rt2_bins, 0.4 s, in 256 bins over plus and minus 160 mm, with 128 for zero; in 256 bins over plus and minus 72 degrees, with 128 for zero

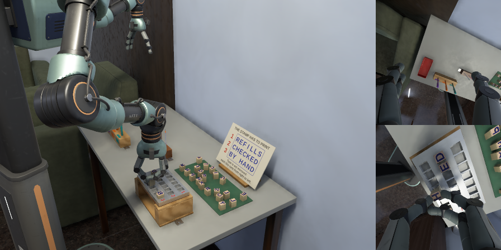R 157 -316 123, -2 3 -100, 70 -71 -4, 2, tips 0 -19 145, 12 12 145, -12 -12 128. L 656 237 375, 0 0 -100, 0 -100 0, 126, tips 0 75 145, 12 -74 147, -12 -74 147. Base. Camera -433 -934 733, 70 56 -44, 62 -78 -1

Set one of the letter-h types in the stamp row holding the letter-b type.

0 128 128 115 128 128 128 255 128 128 128 128 128 128 128 128 128 128 128 128 128 128 128 0 128 128 128 128 128 128 128 128 128 128 128 128
